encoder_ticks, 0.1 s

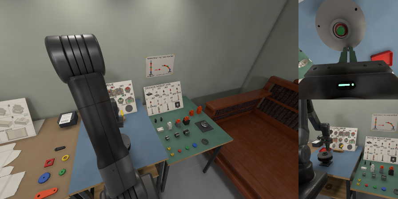R joints -11 30 109 0 40 26, 437 9 129, 1 0 -100, 26 97 0, 7. Torso joints 482. Base. Camera -86 -29 740, 77 -27 -58, -33 -94 0
1919,2391,3293,2047,2501,2348,7,482,0,0,2048

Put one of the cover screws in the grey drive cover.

1918,2400,3295,2047,2490,2348,0,482,0,0,2048
